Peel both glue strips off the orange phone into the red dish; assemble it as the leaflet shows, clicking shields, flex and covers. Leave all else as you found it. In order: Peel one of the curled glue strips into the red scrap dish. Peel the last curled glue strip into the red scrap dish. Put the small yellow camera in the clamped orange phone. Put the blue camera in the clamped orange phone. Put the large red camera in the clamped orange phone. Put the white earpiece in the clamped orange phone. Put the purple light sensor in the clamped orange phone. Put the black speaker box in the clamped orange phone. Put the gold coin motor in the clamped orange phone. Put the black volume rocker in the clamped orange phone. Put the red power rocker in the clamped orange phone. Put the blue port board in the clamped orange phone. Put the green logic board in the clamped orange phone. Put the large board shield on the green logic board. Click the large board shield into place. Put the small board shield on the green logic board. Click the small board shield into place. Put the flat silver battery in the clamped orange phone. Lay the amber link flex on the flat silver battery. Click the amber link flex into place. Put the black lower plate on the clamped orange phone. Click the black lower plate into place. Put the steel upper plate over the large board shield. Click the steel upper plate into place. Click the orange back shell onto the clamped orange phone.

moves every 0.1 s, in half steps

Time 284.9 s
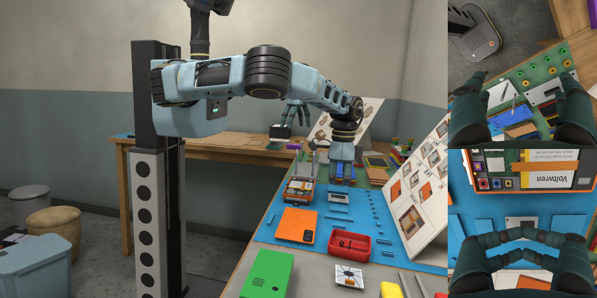C513 R580571453500600499534501594000t519495609i519507609m481506609r481494609e520495410 L575542569500600500576500565112t519566631i519434631m481434631r481566631e521485624

Rt500501499
Ri500498498
Rm500498498
Rr500502498
Rt500499502i500500501m500500501r500500501
Rt500489513i500512514m500512514r500488514
Rt500467522i500535523m500536523r500465523
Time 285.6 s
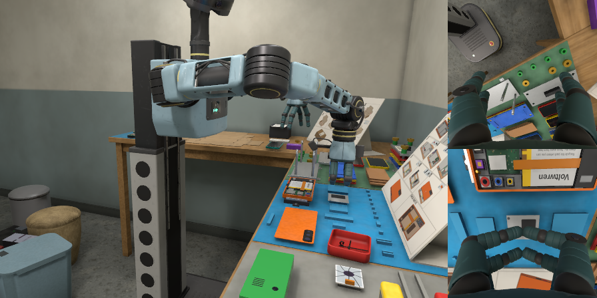C513 R580571452500600499534501594002t519491614i519510613m481508613r481491613e520495410 L575542570500600500576500565112t519566631i519434631m481434631r481566631e521485624

Rt500450519i500551519m500552519r500448519
Rt500452508i500547509m500547509r500453509
Ri500529500
Ri500514498m500515498r500486498
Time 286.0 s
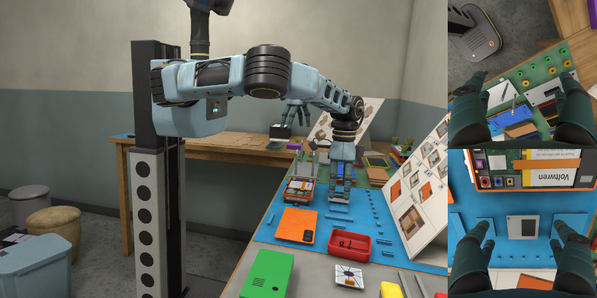C513 R580571452500600499534501594108t519436632i519561633m481560633r481439633e520495410 L575542570500600500576500565112t519566631i519434631m481434631r481566631e521485624

Rt500498499
Rm500502499
Rt500512500i500489500m500488500r500511500
Rm500488500
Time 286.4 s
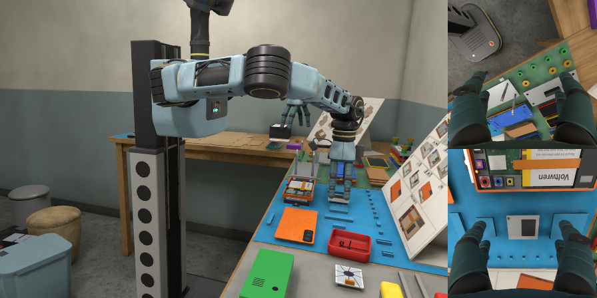C513 R580571452500600499534501594110t519437632i519564632m481563632r481437632e520495410 L575542570500600500576500565112t519566631i519434631m481434631r481566631e521485624

Rt500510499i500490499m500490499r500510499
Rt500510499i500490499m500491499r500510499
R498498499t500511499i500490499m500490499r500510499
Rt500512500i500488500m500488500r500511500
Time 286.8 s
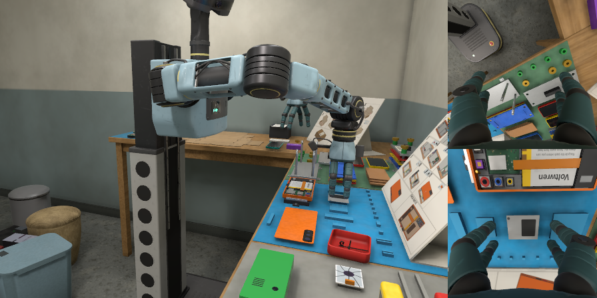C513 R580571452500600499534501594084t519451631i519551631m481551631r481449631e520495410 L575542570500600500576500565112t519566631i519434631m481434631r481566631e521485624

Rt500512500i500488500m500488500r500512500
Rt500511500i500488500m500488500r500512500
R498498499t500505500i500495500m500495500r500505500
Rt500503500i500495500m500495500r500505500
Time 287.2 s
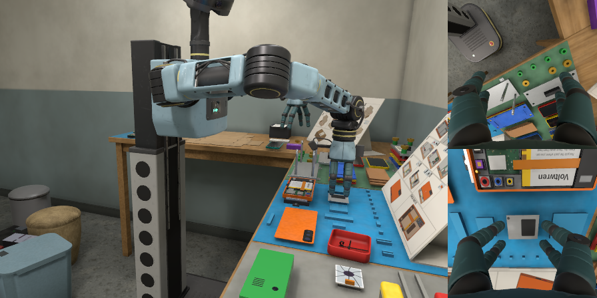C513 R581570452500600499534501594055t519466631i519537631m481537631r481463631e520495410 L575542570500600500576500565112t519566631i519434631m481434631r481566631e521485624

Rt500502500
Rt500505499i500492499m500492499r500508499
Rt500502500i500497500m500497500r500503500
Rt500499500i500499500m500499500r500501500
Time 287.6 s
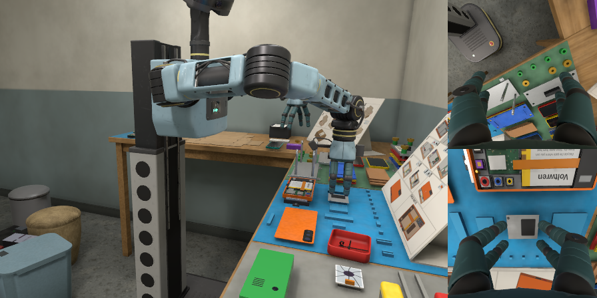C513 R581570453500600499534501594047t519469631i519532631m481532631r481468631e520495410 L575542570500600500576500565112t519566631i519434631m481434631r481566631e521485624

R498500499
R498502499
hold
R498502499
R499502498
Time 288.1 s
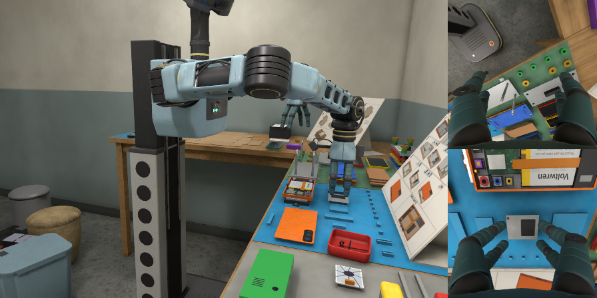C513 R581571453500600499534501594049t519467631i519532631m481532631r481468631e520495410 L575542570500600500576500565112t519566631i519434631m481434631r481566631e521485624

R499502498502498501500
R496502499
R496502499
R496502499
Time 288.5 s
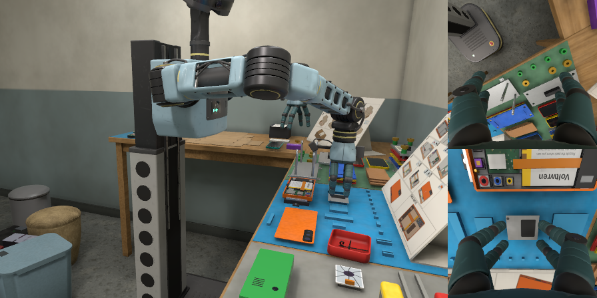C513 R581571453500600500533500594049t519467631i519532631m481532631r481468631e520496410 L575542570500600500576500565112t519566631i519434631m481434631r481566631e521485624

R498502499
R498502499
hold
hold
hold
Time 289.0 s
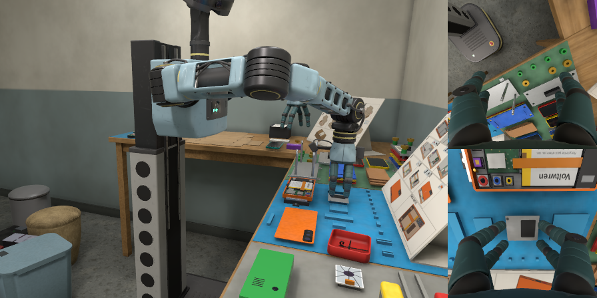C513 R581572453500600500533500594049t519467631i519532631m481532631r481468631e520496410 L575542570500600500576500565112t519566631i519434631m481434631r481566631e521485624

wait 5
R499508498501502498500
R499516498
R499522498
R498520499
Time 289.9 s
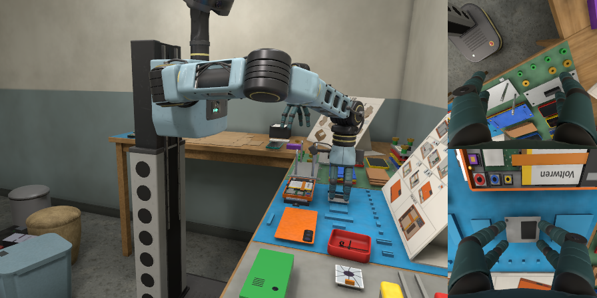C513 R581574452500600500534500594049t519467631i519532631m481532631r481468631e520497410 L575542570500600500576500565112t519566631i519434631m481434631r481566631e521485624

R498514499
hold
hold
hold
Rt500505500i500495500m500495500r500505500
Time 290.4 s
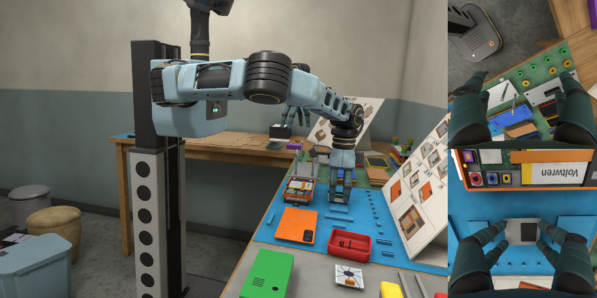C513 R581576452500600500534500594049t519467631i519532631m481532631r481468631e520498410 L575542570500600500576500565112t519566631i519434631m481434631r481566631e521485624

hold
Rt500505500i500495500m500495500r500505500
Rt500504500i500495500m500495500r500505500
Rt500501500i500498500m500498500r500502500
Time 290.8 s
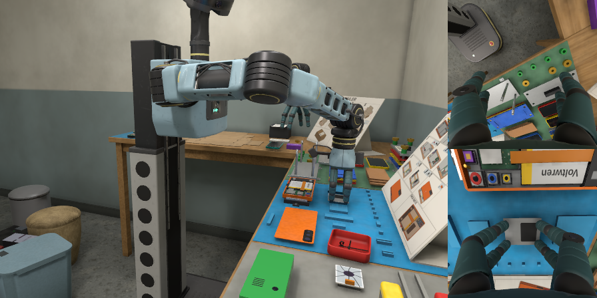C513 R581576452500600500534500594041t519472631i519528631m481528631r481472631e520498410 L575542570500600500576500565112t519566631i519434631m481434631r481566631e521485624

Rt500504499i500493498m500493498r500507498
Rt500505499i500491498m500491498r500509498
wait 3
R494488498
R487476501
R470460502
R448452502e474462472
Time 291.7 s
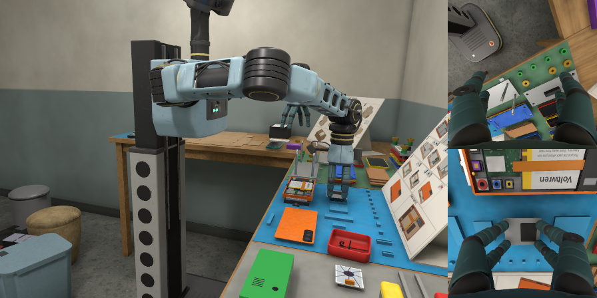C513 R579572453501600500534500594041t519472631i519528631m481528631r481472631e519496409 L575542570500600500576500565112t519566631i519434631m481434631r481566631e521485624

R420456505
R399466506
R390482507
R395494507
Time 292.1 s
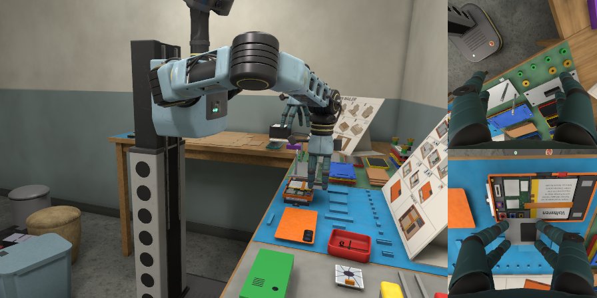C513 R564567454501600500534500594041t519472631i519528631m481528631r481472631e513491402 L575542570500600500576500565112t519566631i519434631m481434631r481566631e521485624

R407504506
R424508504
R443512503
R460514502e488496491
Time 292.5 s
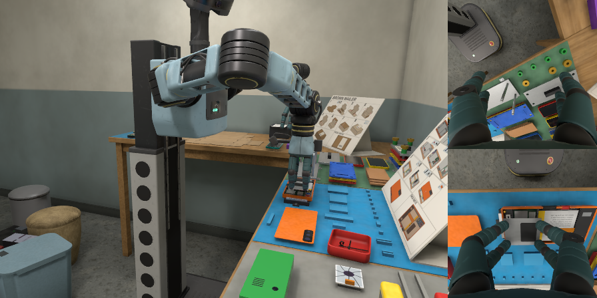C513 R552568454501600500534500594041t519472631i519528631m481528631r481472631e507490397 L575542570500600500576500565112t519566631i519434631m481434631r481566631e521485624

R477510502e495494496
Re500498500
hold
R496500499
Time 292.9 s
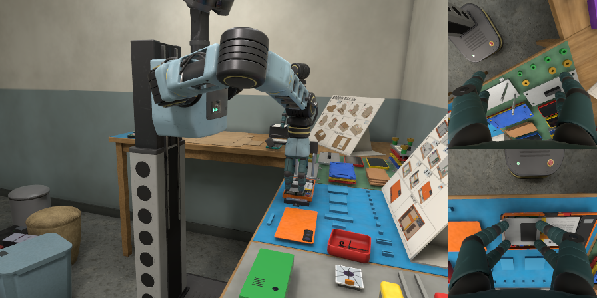C513 R551569455500600500534500594041t519472631i519528631m481528631r481472631e507490397 L575542570500600500576500565112t519566631i519434631m481434631r481566631e521485624

hold
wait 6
R498504499
R498508499500498500500
R498512499
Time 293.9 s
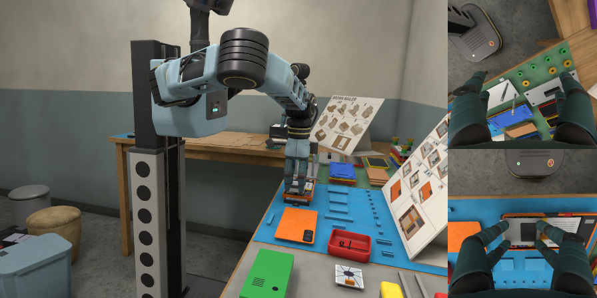C513 R550570455500600500534500594041t519472631i519528631m481528631r481472631e507490396 L575542570500600500576500565112t519566631i519434631m481434631r481566631e521485624

R498512499
hold
R498504499
Rt500503499i500494499m500494499r500506499
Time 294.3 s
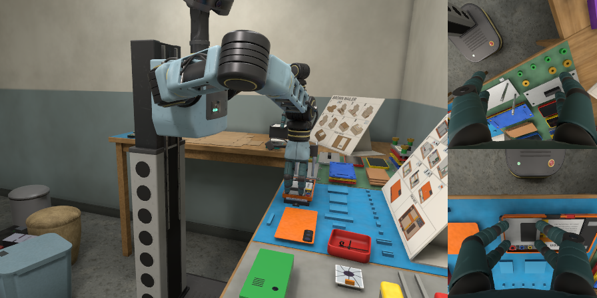C513 R550571455500600500533500594041t519472631i519528631m481528631r481472631e507491397 L575542570500600500576500565112t519566631i519434631m481434631r481566631e521485624

Rt500499500i500499500m500499500r500501500
Rt500497500i500503500m500503500r500497500
Rt500496500i500504500m500504500r500496500
Rt500497500i500504500m500504500r500496500
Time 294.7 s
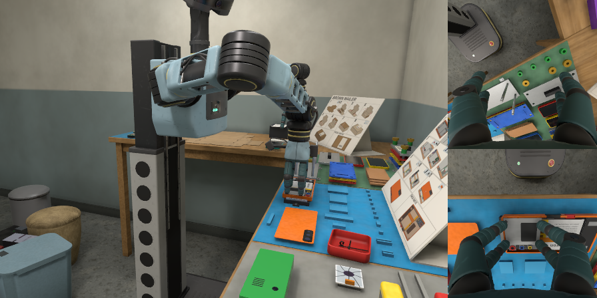C513 R550571455500600500533500594046t519469631i519531631m481531631r481469631e507491397 L575542570500600500576500565112t519566631i519434631m481434631r481566631e521485624

Rr500498500
R498496499i500501500m500501500
R498492499
R498486499
R496482499
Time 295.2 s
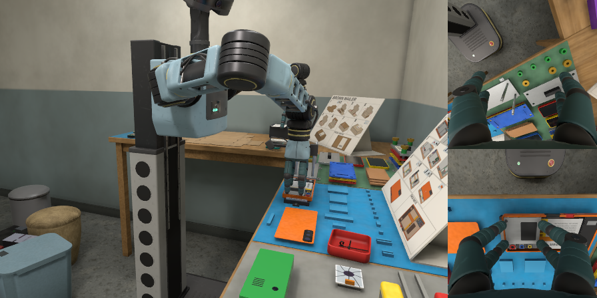C513 R551570455500600500533500594048t519468631i519532631m481532631r481468631e507491397 L575542570500600500576500565112t519566631i519434631m481434631r481566631e521485624

R496480499
R496482499
hold
hold
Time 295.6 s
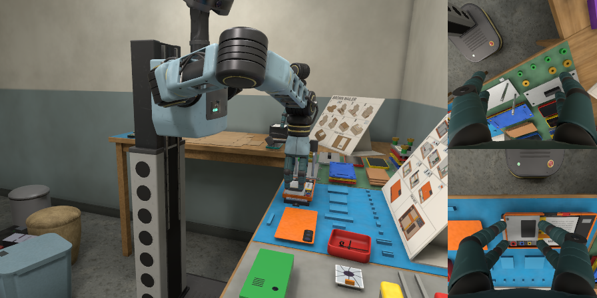C513 R550568455500600500533500594048t519468631i519532631m481532631r481468631e506490396 L575542570500600500576500565112t519566631i519434631m481434631r481566631e521485624

hold
hold
R498502499t500510500i500490500m500490500r500510500
R498506499t500503499i500495499m500495499r500505499
R498510499t500503500i500496500m500496500r500504500
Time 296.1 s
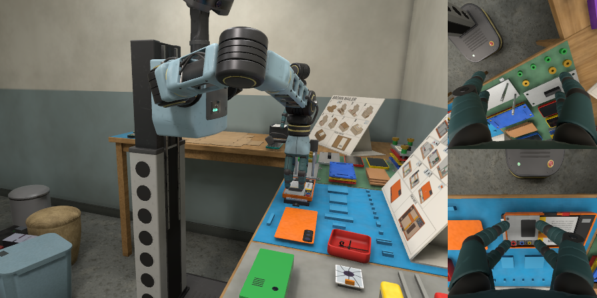C513 R550568455500600500533500594037t519473631i519527631m481527631r481473631e506490396 L575542570500600500576500565112t519566631i519434631m481434631r481566631e521485624

R498510499t500504500i500495500m500495500r500505500
R498510499t500504500
R496510499t500504500
R496510499i500496499m500496499r500504499
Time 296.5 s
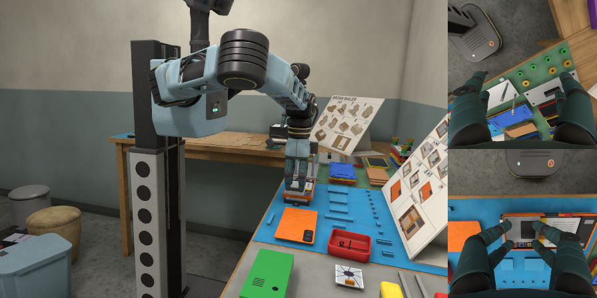C513 R550570455500600500533500594030t519477631i519523631m481523631r481478631e507490396 L575542570500600500576500565112t519566631i519434631m481434631r481566631e521485624

R496510499t500505499i500492498m500492498r500508498
R498512499t500501500i500498500m500498500r500502500
R498514499t500503499i500494499m500494499r500505499
R498516499t500499501i500504501m500504501r500496501
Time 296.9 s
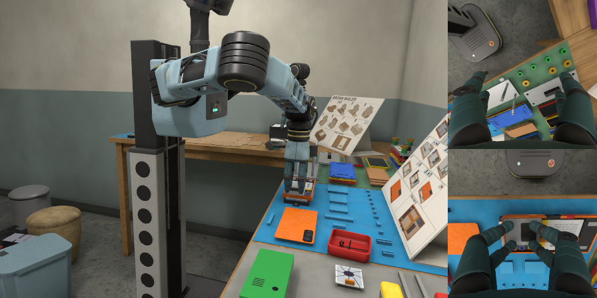C513 R550571455500600500533500594023t519480630i519518630m481518630r481482630e507491397 L575542570500600500576500565112t519566631i519434631m481434631r481566631e521485624

R498516499t500499501
R498520499t500498501i500505501m500505501r500495501
R498522499i500506502m500506502r500495502
R499524498t500498501i500507502m500507502r500494502
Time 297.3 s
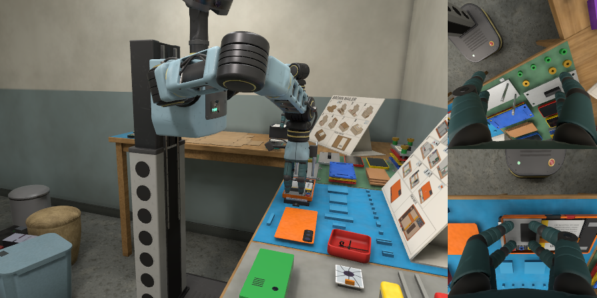C513 R550572455500600500533500594022t519479630i519518630m481518630r481482630e507492397 L575542570500600500576500565112t519566631i519434631m481434631r481566631e521485624

R499524498t500498502i500508502m500507502r500494502
Rm500508503r500493502
Rt500497502i500509503r500492502
Ri500509503m500509503r500492502
Ri500510503m500510503r500492502
Rt500496502r500492502
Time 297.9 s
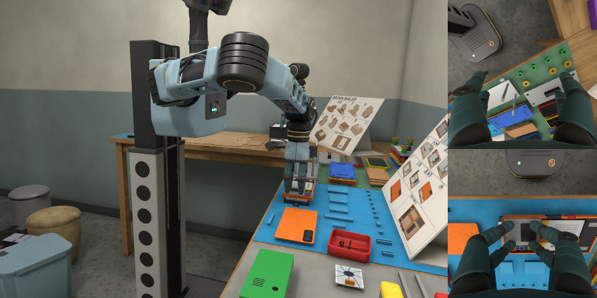C513 R550572455500600500533500594023t519480631i519519630m481519630r481480630e508492397 L575542570500600500576500565112t519566631i519434631m481434631r481566631e521485624

Ri500511503m500511503r500491502
R498516499i500512503m500512503
R498500499t500495502e499492502
R497488495500498500500t500482501i500525501m500526501r500478501
R495480486500492500500t500471500i500535499m500535499r500469499
R493476473501480498500i500532497m500533497r500479499
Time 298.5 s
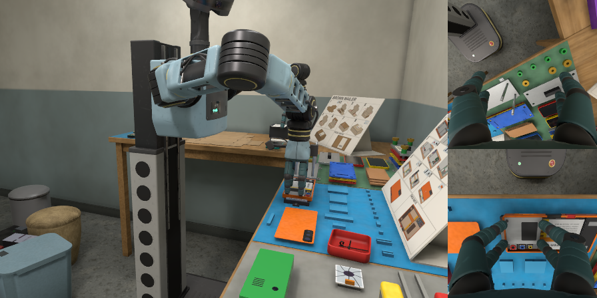C513 R550571454500600500532500595060t519463632i519539632m481539632r481461632e507490397 L576543570500600500576500565112t519566631i519434631m481434631r481566631e521485624

R488476459501462498500t500494499i500507499m500507499r500496499
R486482444500444500500t500504500i500493500m500493500r500505500
R485490432500426500500t500506500i500488501m500488501r500506500
R484496423499416502500r500504500
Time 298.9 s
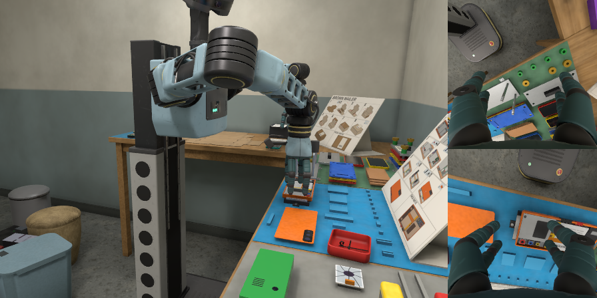C513 R549567448500600500512500599073t519457631i519547631m481547631r481456631e500490392 L575542570500600500576500565112t519566631i519434631m481434631r481566631e521485624

R483500417500408500500i500496500e437504464
R482502414498406499500
R482504414498404499500
R481506416498406499500
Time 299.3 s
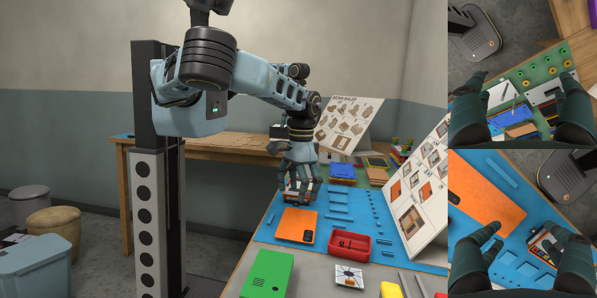C513 R547567435500600500463500593066t519459631i519541631m481542631r481459631e490491386 L575542569500600500576500565112t519566631i519434631m481434631r481566631e521485624

R481506418498408499500
R484508423498414499500
R484508429498420499500
R487508441498432501500
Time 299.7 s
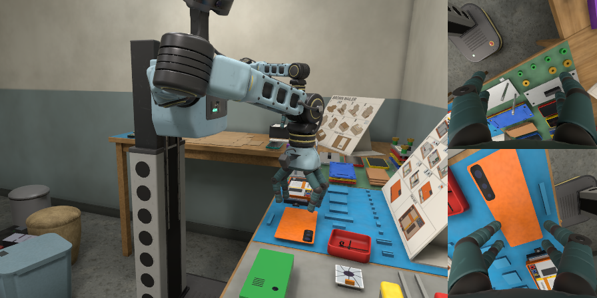C513 R544569421501600500420500560066t519459631i519541631m481541631r481459631e480494382 L575542569500600500576500565112t519566631i519434631m481434631r481566631e521485624

R489508449498442501500
R490508460499458502500e477502494
R492512467500474500500e486498498
R494512478e486502496
